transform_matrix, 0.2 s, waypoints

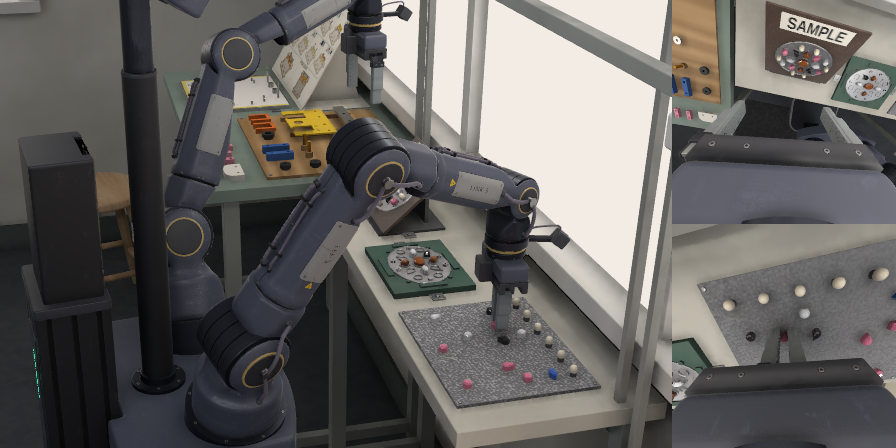R 509 -191 18, 0 0 -100, -23 -97 0, 11. L 491 351 259, 0 0 -100, 0 -100 0, 110. Base. Camera -297 -1476 857, 34 85 -41, 93 -37 1
right matrix: 0.972 -0.234 -0.004 0.509 -0.234 -0.972 -0.003 -0.191 -0.003 0.004 -1.000 0.018; gripper: 0.011
left matrix: 1.000 0.000 -0.002 0.491 0.000 -1.000 0.000 0.351 -0.002 0.000 -1.000 0.259; gripper: 0.110
base: 0.000 0.000 0.000

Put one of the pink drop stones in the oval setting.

right matrix: 0.968 -0.251 -0.003 0.509 -0.251 -0.968 -0.002 -0.184 -0.002 0.003 -1.000 0.044; gripper: 0.000
left matrix: 1.000 0.000 -0.003 0.491 0.000 -1.000 0.000 0.351 -0.003 0.000 -1.000 0.259
